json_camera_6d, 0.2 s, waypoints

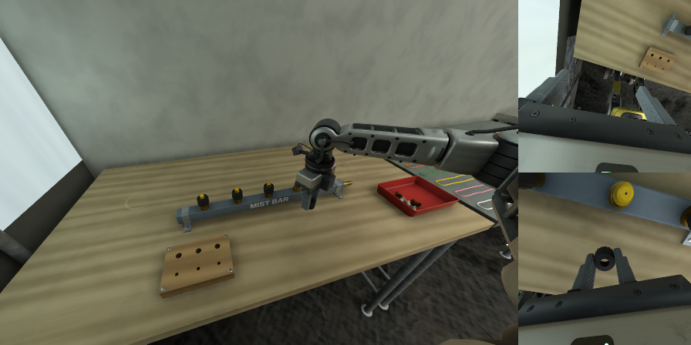R 149 87 508, 0 82 57, 75 -37 55, 30. L -398 -35 130, 0 82 57, 94 -20 29, 110. Base. Head -20 34. Camera 418, 0 -82 -57
{"right": {"position": [0.149, 0.087, 0.508], "rotation": [-0.662, -0.426, 0.617, 0.750, -0.374, 0.546], "gripper": 0.030}, "left": {"position": [-0.398, -0.035, 0.130], "rotation": [-0.346, -0.532, 0.773, 0.938, -0.196, 0.285], "gripper": 0.110}, "base": [0.000, 0.000, 0.000], "head": [-0.352, 0.602]}

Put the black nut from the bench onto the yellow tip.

{"right": {"position": [0.140, 0.037, 0.512], "rotation": [-0.651, -0.431, 0.625, 0.759, -0.368, 0.537], "gripper": 0.021}, "left": {"position": [-0.398, -0.035, 0.131], "rotation": [-0.346, -0.532, 0.773, 0.938, -0.196, 0.285], "gripper": 0.110}, "base": [0.000, 0.000, 0.000], "head": [-0.351, 0.602]}
